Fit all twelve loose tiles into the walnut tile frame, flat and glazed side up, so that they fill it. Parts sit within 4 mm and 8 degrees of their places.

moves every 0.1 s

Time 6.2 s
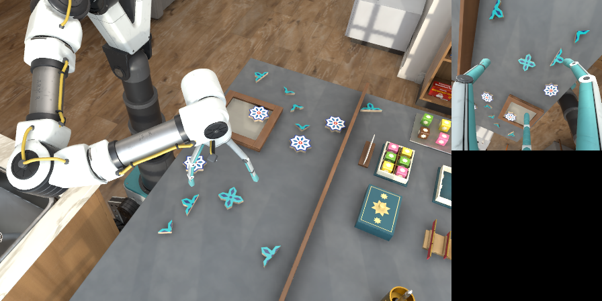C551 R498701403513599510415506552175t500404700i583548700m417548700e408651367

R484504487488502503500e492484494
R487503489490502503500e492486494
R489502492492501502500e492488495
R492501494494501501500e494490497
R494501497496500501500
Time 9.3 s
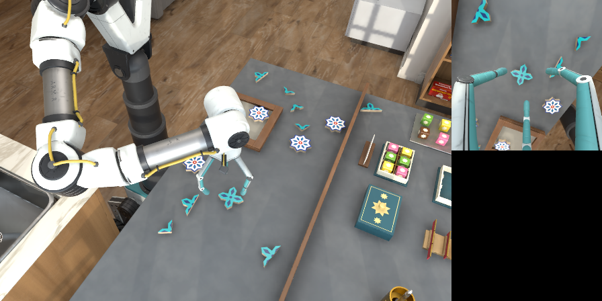C551 R500721401500600499415501553098t500444700i547528700m452527700e418656369

R502516503
R501513502500500500500t500498500
R500509502
R500506502i501500500
hold
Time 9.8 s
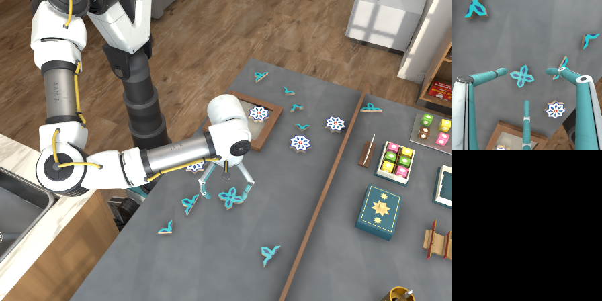C551 R501726402500600500415500553098t500444699i548528700m452528700e418658370

hold
hold
hold
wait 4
R499504501t500506500i495498500m504497500
R499509500t500511500i491495500m509494500
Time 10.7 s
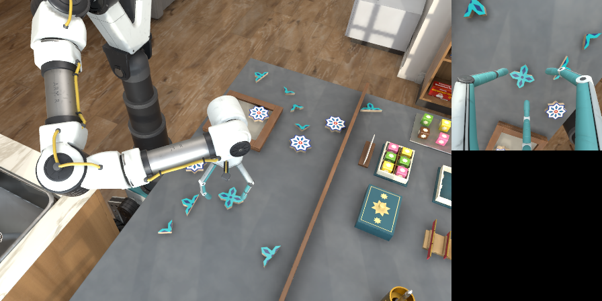C551 R501727402500600500415500553092t500448699i545526700m454526700e418658370

R499516499t500512500i490494500m510494500
R499520499t500501500i499499500m501500500
R500522499t500510499i488493498m512494498
R500523499t500503500i498499500m502499500
R499522500t500501500i499499500m501499500
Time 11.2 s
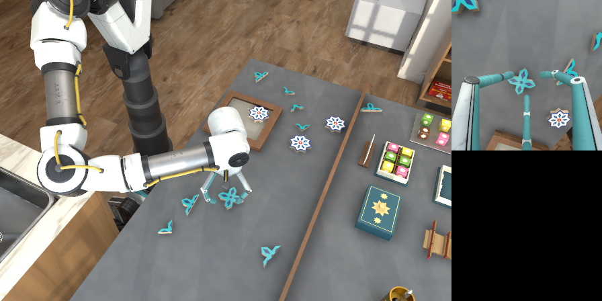C551 R501736401500600500415500553067t500460699i535520699m465520699e417660372

R499519501t500499501i501501501m499500501
R499515501t500501500
R500512501
R500508501
R500506501
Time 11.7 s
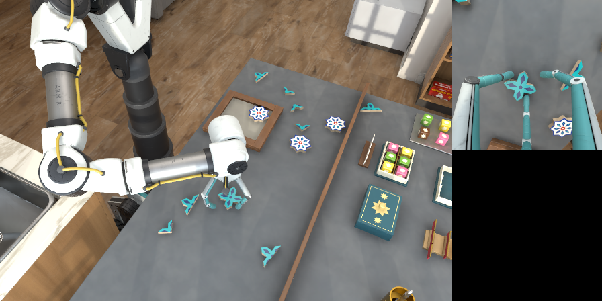C551 R501741401500600500415500553067t500460699i535520700m466520700e417662373

hold
hold
hold
R499499502t500505500i496497500m504497500
R499497502
R499496502t500505500
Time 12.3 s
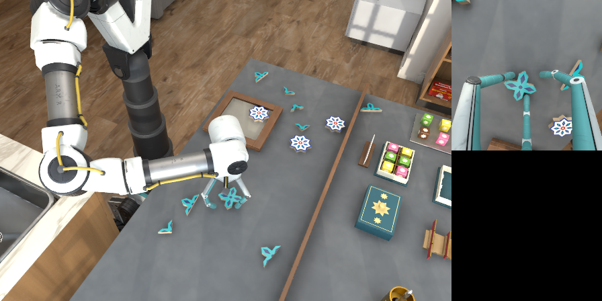C551 R501741401500600500415500553061t500464699i532518700m468518699e417663373

Rt500505500i495498500m504498500
Rt500505500i495498500m504498500
R500498501t500505500i495498500m504498500
Rt500505500i496497500m504498500
Rt500505500i496497500m504498500
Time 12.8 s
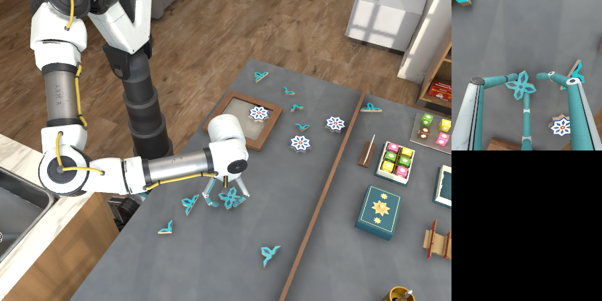C551 R501741401500600500415500553046t500472699i526515700m474515699e417662373

Rt500505500i496497500m504498500
Rt500505500i496497500m504497500
Rt500499500i496497500m500499500
Ri495498500
Ri495498500
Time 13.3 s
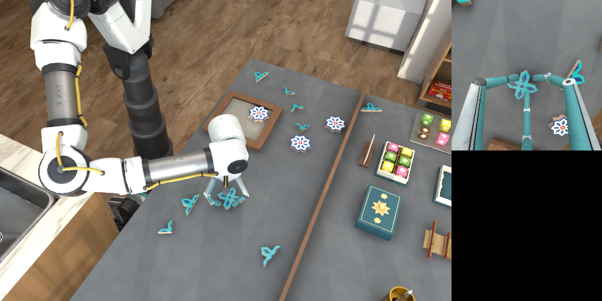C551 R501741401500600500415500553039t500473700i519511700m475515700e417662373

Ri495498500
Ri496497500
Rt500501500i496497500
Ri496497500
Ri496498500
